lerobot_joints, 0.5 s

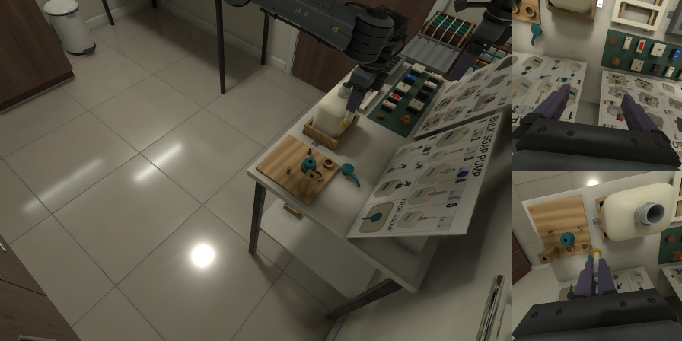R joints -13 9 -10 102 -69 -83 81, 287 -165 1005, 1 0 -100, 0 100 0, 11. L joints 9 -4 -22 89 -2 -99 24, 458 73 1091, 0 0 -100, 0 100 0, 94. Torso joints 756. Base. Camera 422 -800 1505, -32 47 -82, 78 63 6
{"right_j1.pos": -12.7, "right_j2.pos": 9.3, "right_j3.pos": -10.0, "right_j4.pos": 102.0, "right_j5.pos": -68.7, "right_j6.pos": -82.6, "right_j7.pos": 80.6, "right_grip.pos": 12, "left_j1.pos": 9.4, "left_j2.pos": -4.1, "left_j3.pos": -21.5, "left_j4.pos": 89.2, "left_j5.pos": -2.1, "left_j6.pos": -99.4, "left_j7.pos": 24.0, "left_grip.pos": 100, "t1.pos": 756.4, "forward.pos": 0.0, "left.pos": 0.0, "turn_left.pos": 0.0}

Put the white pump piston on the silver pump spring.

{"right_j1.pos": -21.6, "right_j2.pos": -2.5, "right_j3.pos": -14.2, "right_j4.pos": 114.2, "right_j5.pos": -64.3, "right_j6.pos": -98.2, "right_j7.pos": 76.5, "right_grip.pos": 9, "left_j1.pos": 9.4, "left_j2.pos": -4.1, "left_j3.pos": -21.6, "left_j4.pos": 89.3, "left_j5.pos": -2.1, "left_j6.pos": -99.5, "left_j7.pos": 24.0, "left_grip.pos": 100, "t1.pos": 755.5, "forward.pos": -0.2, "left.pos": -0.1, "turn_left.pos": 0.0}
